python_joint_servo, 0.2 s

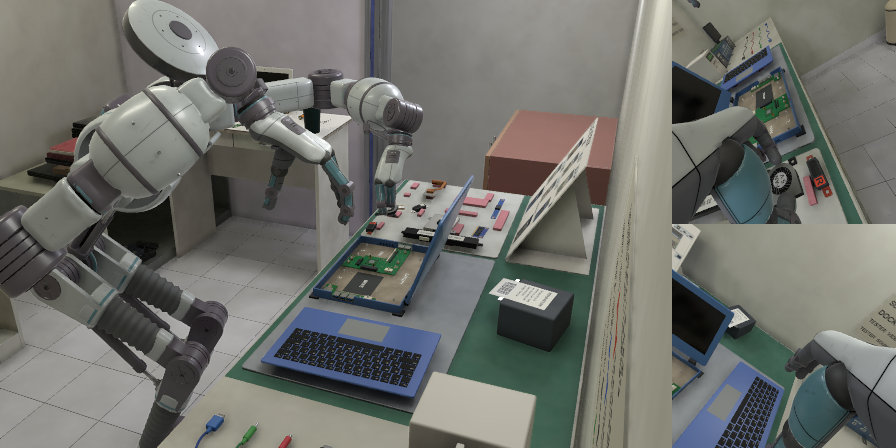R joints 137 92 -64 118 -97 94 -143, 560 -536 310, 1 0 -100, 97 -25 1, 119, tips 21 -14 152, 30 130 154, 6 130 155. L joints 128 42 -89 103 113 -65 -41, 687 36 62, 1 5 -100, 14 99 5, 26, tips 24 -26 134, 25 -89 136, 9 -56 79. Torso joints 277. Base. Camera 718 -1581 754, -9 91 -41, 100 10 -1
right.servo_j([2.399, 1.603, -1.113, 2.059, -1.688, 1.646, -2.490])
right.gripper.move(0.119)
right.move_thumb(0.021, -0.014, 0.152)
right.move_index(0.030, 0.130, 0.154)
right.move_middle(0.006, 0.130, 0.155)
left.servo_j([2.228, 0.736, -1.550, 1.804, 1.975, -1.130, -0.724])
left.gripper.move(0.026)
left.move_thumb(0.024, -0.026, 0.134)
left.move_index(0.025, -0.089, 0.136)
left.move_middle(0.009, -0.056, 0.079)
torso.move(0.277)
base.move(0.000, 0.000, 0.000)

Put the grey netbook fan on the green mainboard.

right.servo_j([2.403, 1.602, -1.109, 2.057, -1.686, 1.649, -2.491])
left.servo_j([2.249, 0.620, -1.563, 1.774, 1.954, -1.130, -0.671])
left.gripper.move(0.011)
left.move_thumb(0.025, -0.034, 0.132)
left.move_index(0.026, -0.080, 0.133)
torso.move(0.276)
